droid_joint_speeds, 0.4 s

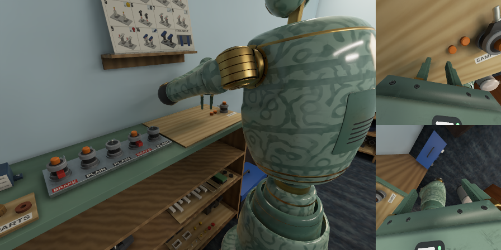R joints 138 79 -113 121 -119 119 -157, 410 -377 177, 0 0 -100, -38 -93 0, 110. L joints 78 23 -66 104 125 -140 99, 477 83 66, -1 2 -100, -48 -88 -1, 36. Torso joints 232. Base. Camera -303 611 371, 81 -43 -40, -47 -88 -2

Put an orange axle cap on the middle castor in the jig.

[0.00, 0.00, 0.00, 0.00, 0.00, 0.00, 0.00, 0.00, -0.05, -0.30, -0.05, -0.32, -0.28, 0.12, -0.20, 0.67, 0.000, 0.000, 0.000, 0.000]
